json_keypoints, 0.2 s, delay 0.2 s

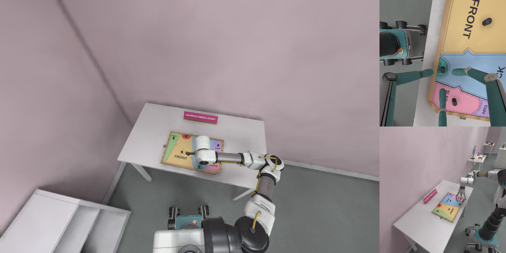R 429 -88 88, 1 -1 -100, 85 -53 1, 46, tips 0 -29 199, 25 15 199, -26 15 199. Base. Camera 82 -9 1062, 56 -2 -83, -4 -100 0
{"arm": {"points": [428.5, -87.2, 207.8, 401.2, -70.4, 87.5, 457.3, -105.5, 88.1], "thumb": [0.0, -29.4, 199.1], "index": [25.4, 14.6, 199.4], "middle": [-25.8, 14.7, 199.4]}, "base": [0.0, 0.0, 0.000]}

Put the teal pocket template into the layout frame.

{"arm": {"points": [422.4, -108.9, 290.9, 394.6, -92.2, 170.8, 450.6, -127.2, 171.1], "index": [25.5, 14.5, 199.3], "middle": [-25.2, 15.1, 199.3]}, "base": [0.1, 0.0, 0.000]}
